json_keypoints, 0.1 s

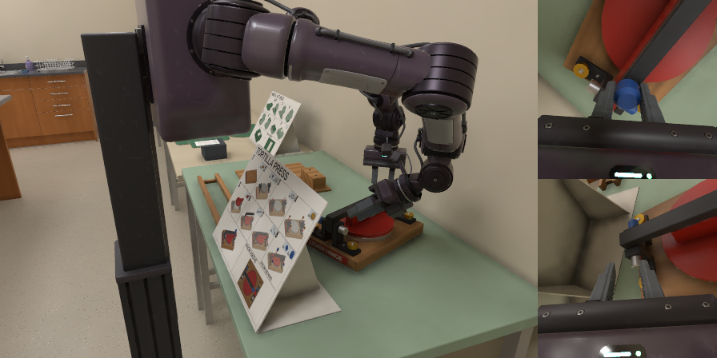R 399 -88 957, -56 55 -61, 82 28 -50, 31. L 561 37 948, 0 0 -100, -76 65 0, 30. Base. Camera -99 -824 1396, 32 87 -37, 94 -35 -2
{"right": {"points": [466.1, -154.8, 1030.1, 377.6, -95.3, 969.4, 419.6, -81.1, 943.6]}, "left": {"points": [560.8, 36.7, 1068.3, 541.5, 53.4, 948.4, 579.5, 20.5, 948.3]}, "base": [0.0, 0.0, 0.000]}

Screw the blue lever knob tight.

{"right": {"points": [466.3, -154.7, 1030.1, 377.7, -95.2, 969.4, 419.7, -81.1, 943.6]}, "left": {"points": [561.2, 36.7, 1068.6, 537.3, 57.4, 948.7, 584.5, 16.7, 948.4]}}
